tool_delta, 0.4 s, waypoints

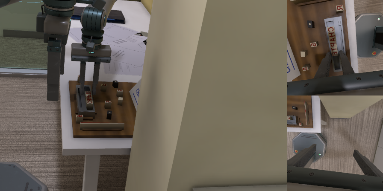R -151 413 827, 0 100 0, 10 0 -100, 128. L -111 629 1219, 0 100 0, -98 0 -20, 30. Camera 686, 6 45 89, 99 -13 0

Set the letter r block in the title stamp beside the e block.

R500500500500500501500 L507502458500500500500
